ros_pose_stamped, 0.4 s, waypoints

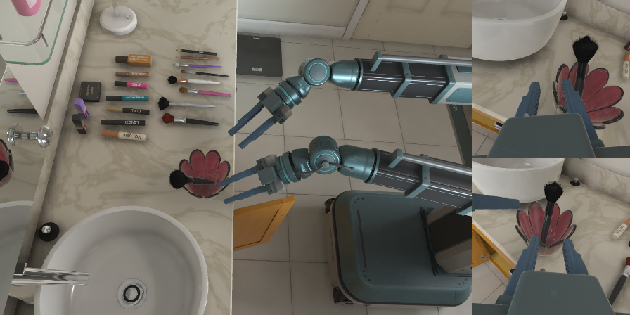R 780 -34 150, 70 54 -46, 61 -79 1, 32. L 804 102 132, 82 18 -54, 38 -88 29, 30. Camera 858 443 971, -8 -46 -89, -100 -2 10
right_pose: {position: {x: 0.7799, y: -0.0338, z: 0.1503}, orientation: {x: -0.809, y: -0.280, z: -0.491, w: 0.164}}
right_gripper: {position: 0.0315}
left_pose: {position: {x: 0.8040, y: 0.1016, z: 0.1319}, orientation: {x: 0.843, y: 0.247, z: 0.477, w: 0.034}}
left_gripper: {position: 0.0298}

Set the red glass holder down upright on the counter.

right_pose: {position: {x: 0.7797, y: -0.0337, z: 0.1503}, orientation: {x: -0.809, y: -0.280, z: -0.491, w: 0.164}}
left_pose: {position: {x: 0.7353, y: 0.0874, z: 0.1539}, orientation: {x: 0.816, y: 0.241, z: 0.525, w: 0.034}}
